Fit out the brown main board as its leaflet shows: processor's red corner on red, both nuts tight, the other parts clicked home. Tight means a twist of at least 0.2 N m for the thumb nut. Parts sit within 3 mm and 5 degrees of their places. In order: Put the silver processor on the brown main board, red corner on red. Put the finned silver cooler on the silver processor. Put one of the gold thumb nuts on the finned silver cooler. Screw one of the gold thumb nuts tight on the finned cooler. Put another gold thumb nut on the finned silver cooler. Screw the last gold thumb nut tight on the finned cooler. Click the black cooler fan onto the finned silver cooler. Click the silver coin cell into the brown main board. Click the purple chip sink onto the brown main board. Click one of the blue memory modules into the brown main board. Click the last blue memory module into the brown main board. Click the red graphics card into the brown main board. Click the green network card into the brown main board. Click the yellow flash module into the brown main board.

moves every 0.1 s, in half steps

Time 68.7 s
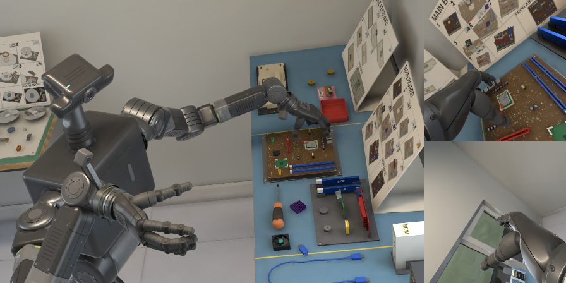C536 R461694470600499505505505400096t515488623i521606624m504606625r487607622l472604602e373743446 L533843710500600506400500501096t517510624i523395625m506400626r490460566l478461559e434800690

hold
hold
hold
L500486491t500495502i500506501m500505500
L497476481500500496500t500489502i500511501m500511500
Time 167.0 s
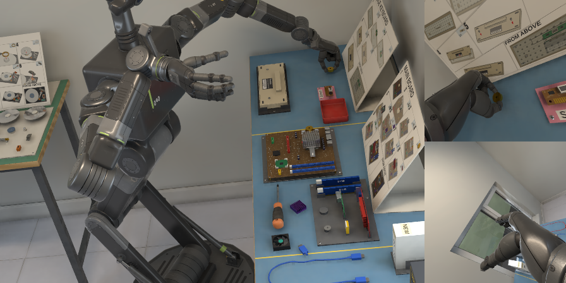C536 R480694586600499506506505400096t515488623i521606624m504606625r487607622l472604602e391743562 L565849824500600500403499476010t515471624i515436625m506456566r491460558l479460553e476757814

L487440446500486500500
L481444426500482500500m500499498r499499499l500499499
L478452412500480500500
L478460405500480500500
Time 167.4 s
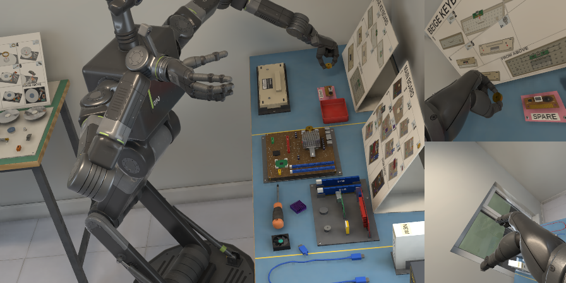C536 R480694586600499506506505400096t515488623i521606624m504606625r487607622l472604602e391743562 L561837811500600500406500465011t515471624i515436625m507455564r490459557l479459551e471750817

L476470401498482501500m500500499r500499499l500499499
L476476397498484501500
L476480397500486500500
L474484398501486502500
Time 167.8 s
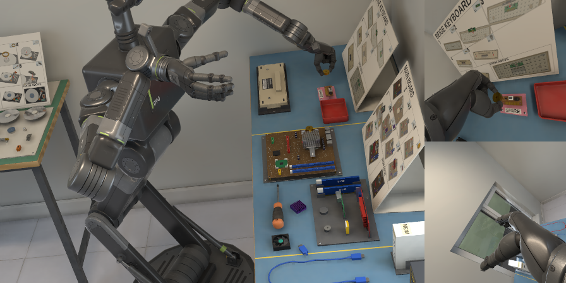C536 R480694586600499506506505400096t515488623i521606624m504606625r487607622l472604602e392743562 L556832790500600500411500454011t515471624i515436625m507455563r490458556l478458551e473750816

L473488396499486503500
L475490395498486501500
L475492395500488500500
L475494395501488502500e546536464
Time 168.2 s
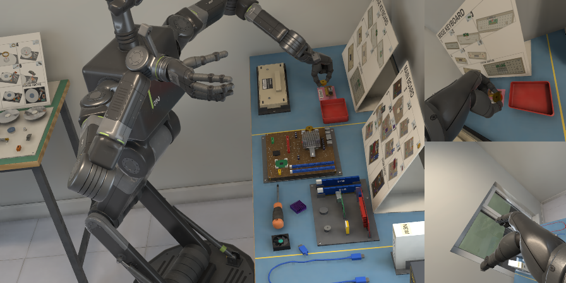C536 R480694586600499506506505400096t515488623i521606624m504606625r487607622l472604602e392743563 L551830769500600499416500446011t515471624i515436625m507455563r490458556l478458551e479757812

L473496396501488502500
L476496397500488500500
L474500398500488500500
L474500398500486500500
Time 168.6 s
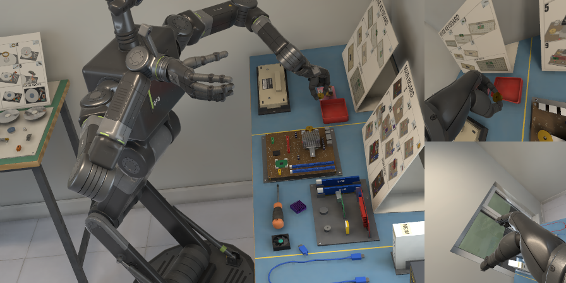C536 R480694586600499506506505400096t515488623i521606624m504606625r487607622l472604602e392743563 L547830750500600499421500439011t515471624i515436625m507455563r490458556l478458551e490766801

L474502398501486502500
L474504398501486502500e550542416
L474504398500486500500e546538412
L473506396500486500500e540538406
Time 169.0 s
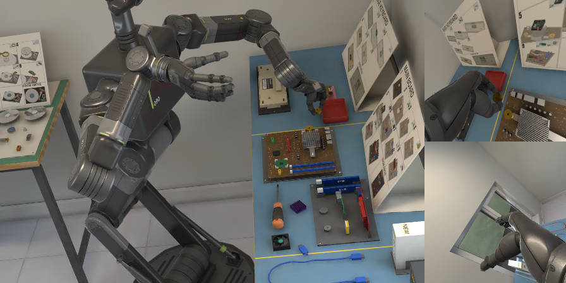C536 R480695586600499506506505400096t515488623i521606624m504606625r487607622l472604602e392743563 L541831727500600500428500431011t515471624i515436625m507455563r490458556l478458551e500775784

L473508399498484501500e534536402
L474510401498484501500e533518398
L476514404500482500500e535498397
L477514410500482500500e532484399
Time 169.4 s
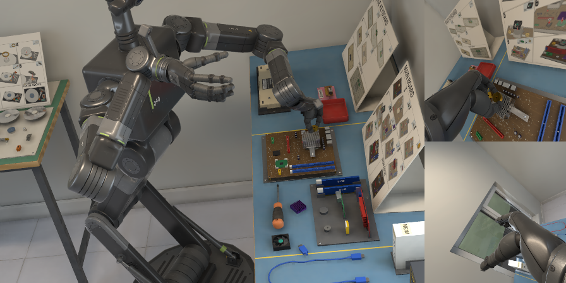C536 R480695586600499506506505400096t515488623i521606624m504606625r487607622l472604602e392743563 L535833706500600499437499422011t515471624i515436625m507455563r490458556l478458551e507779763

L482516428500484500500e522484415
L485518447500486500500e512488434
L490524469498490501500e507490458
L496528488498496501500e505490479
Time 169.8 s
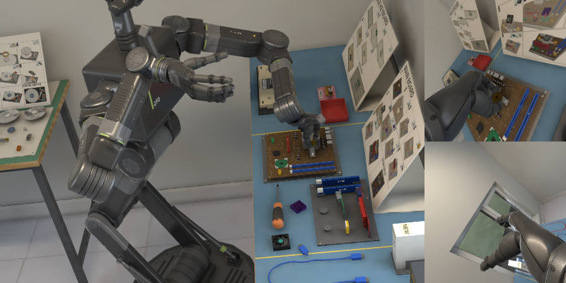C536 R480695585600499506506505400096t515488623i521606624m504606625r487607622l472604602e392743563 L532838693500600499445499416011t515471624i515436625m507455563r490458556l478458551e510776749

L498526501e501498490
L499520503e500504496
L498510501
L499504503
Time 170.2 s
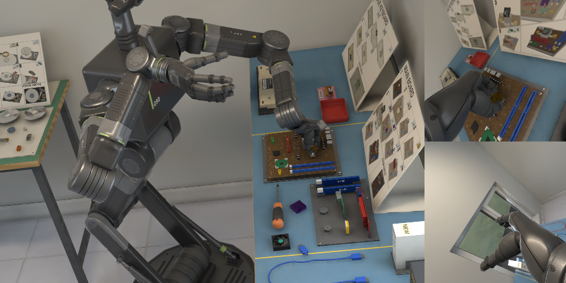C536 R480695586600500506506505400096t515488623i521606624m504606625r487607622l472604602e392743563 L532842693500600499445499416011t515471624i515436625m507455563r490458556l478458551e510776747

L499500503
hold
hold
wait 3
L498498505
